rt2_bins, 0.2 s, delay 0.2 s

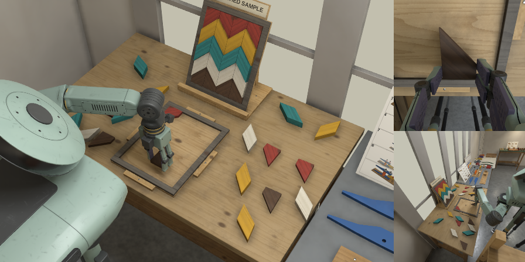R 517 10 920, 0 0 -100, 0 -100 0, 54. Base. Camera -226 -705 2177, 54 40 -74, 57 -82 -3

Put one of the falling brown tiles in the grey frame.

0 128 128 128 128 128 128 153 121 116 128
